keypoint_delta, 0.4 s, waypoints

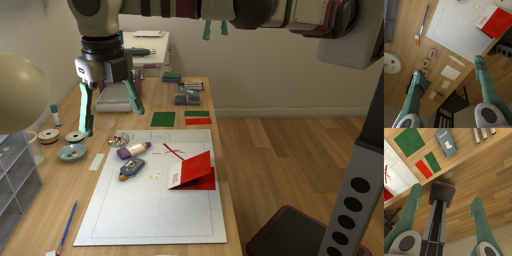R 93 263 1181, 0 100 0, 69 0 72, 100. L -149 263 488, 0 100 0, 69 0 72, 100. Camera 585, 0 51 86, 100 0 0

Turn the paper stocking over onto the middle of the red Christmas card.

R500499500 L500514506475500473543501520
